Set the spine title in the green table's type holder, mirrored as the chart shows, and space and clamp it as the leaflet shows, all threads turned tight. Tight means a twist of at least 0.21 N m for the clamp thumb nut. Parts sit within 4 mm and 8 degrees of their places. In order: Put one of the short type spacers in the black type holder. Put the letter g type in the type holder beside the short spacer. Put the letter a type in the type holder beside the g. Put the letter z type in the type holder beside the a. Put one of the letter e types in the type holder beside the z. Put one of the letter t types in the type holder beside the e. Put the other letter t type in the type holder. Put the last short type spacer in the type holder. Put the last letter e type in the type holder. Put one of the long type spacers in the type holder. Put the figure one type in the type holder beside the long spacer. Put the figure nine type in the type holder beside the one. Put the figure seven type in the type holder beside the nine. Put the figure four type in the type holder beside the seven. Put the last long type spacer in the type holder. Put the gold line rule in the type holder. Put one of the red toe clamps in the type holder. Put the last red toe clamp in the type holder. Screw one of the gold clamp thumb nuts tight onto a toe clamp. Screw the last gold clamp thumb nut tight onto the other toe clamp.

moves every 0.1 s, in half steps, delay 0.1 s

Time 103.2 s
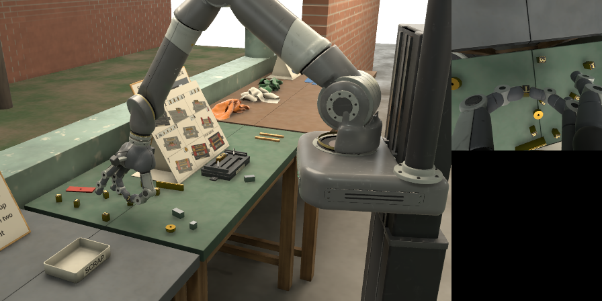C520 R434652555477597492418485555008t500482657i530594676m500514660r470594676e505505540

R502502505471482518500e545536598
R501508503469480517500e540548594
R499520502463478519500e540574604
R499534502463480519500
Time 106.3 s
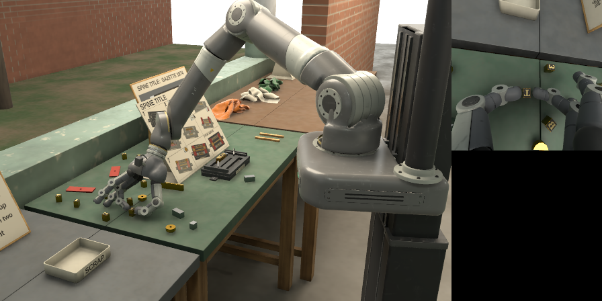C520 R434662555463579451410483540019t500478656i530598674m500521660r470600674e519529577

R514450519502492496500i500505498r500503498
R509444515507480494500t500499501i500513493r500514492
R499458502518452493500i500515491r500518489
R493480491531424489500t500499501i500515490r500516489
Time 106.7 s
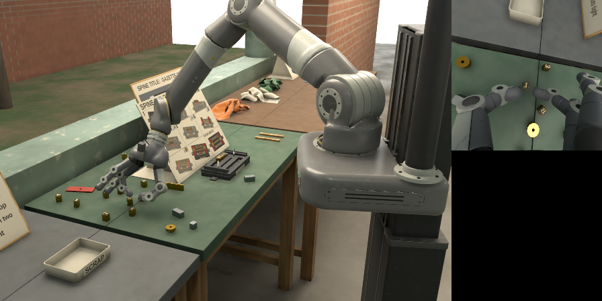C520 R437652559471582450405484528019t500478657i530606670m500521660r470608670e520522573

R493494486538414492500i500511492r500512491
R494500484539412500500i500508494r500508493
R498502484539412506500i500506496r500505496
R498504484538412512500i500504497
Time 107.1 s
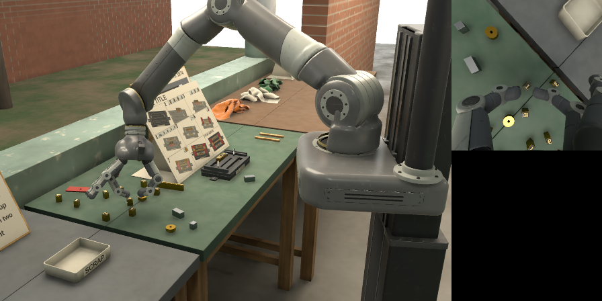C520 R436651557500594467409487462020t500478657i530620660m500521660r470622659e507519560

R500504485533414519500i500503497r500502499
R501506487526424520500i500502498
R498512495519444517500
R493516497510464511500
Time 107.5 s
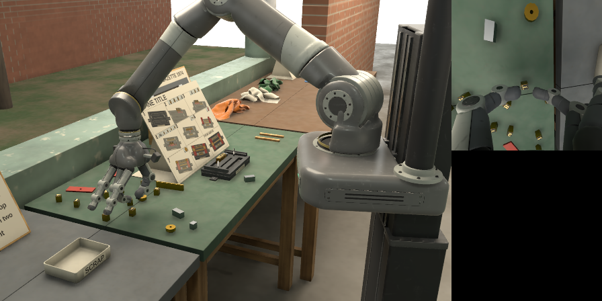C520 R437652554500599490449491414020t500478657i530624657m500521660r470624657e505513551

R492518499504484506500
R493516501
R497508503502500501500
hold
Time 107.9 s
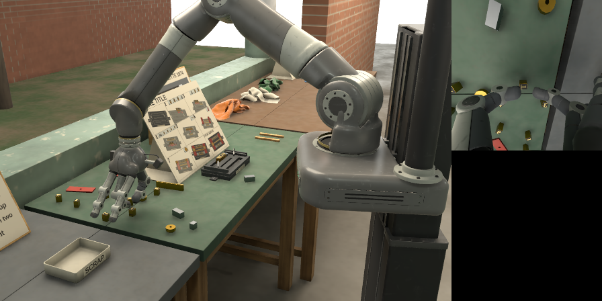C520 R435656555497600493460492409020t500478657i530625657m500521660r470624657e504514550

R501500498
hold
hold
R500512504
R501526507500498500500m500499499
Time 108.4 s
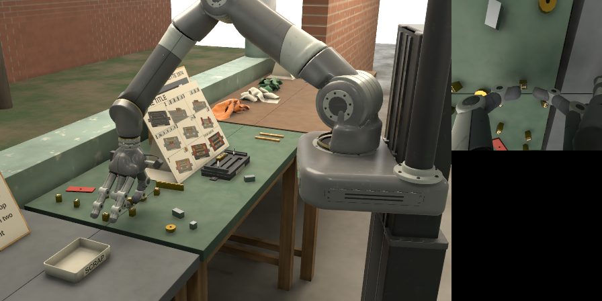C520 R435656554497600493460493409020t500478657i530625657m500521660r470624657e503514550

R500532504t500502499i500498502m500496498r500498502
R499526502500498500500t500503500i500500501m500497500r500501500
R500516500t500504501m500496501
R500508500t500504501m500496501
